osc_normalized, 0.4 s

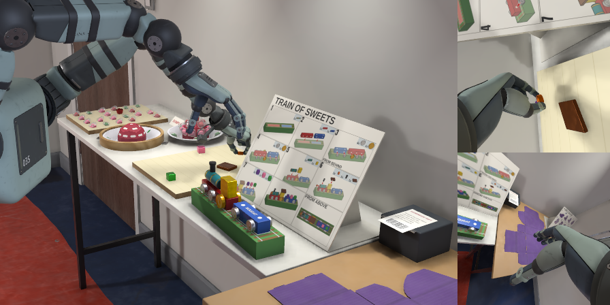R 550 -88 328, 0 0 -100, 100 0 0, 81, tips 13 -10 103, 18 89 104, 3 90 105, -11 90 102. L 531 527 74, 0 49 -87, -100 0 0, 6, tips 12 -27 105, 13 -53 105, 5 -37 57, -8 -34 51. Base. Camera 729 -1238 685, -12 94 -33, 99 13 1

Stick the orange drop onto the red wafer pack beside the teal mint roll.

[0.000, 0.000, 0.000, 0.000, 0.000, 0.000, -1.00, 0.000, 0.000, 0.000, 0.000, 0.000, 0.000, 0.000, 0.000, 0.000, 0.000, 0.000, 0.000, -0.087, -0.250, 0.093, -0.408, -0.022, 0.202, 1.00, 0.000, 0.000, 0.000, 0.000, 0.000, 0.000, 0.000, 0.000, 0.000, 0.000, 0.000, 0.000, 0.000, 0.000, 0.000]
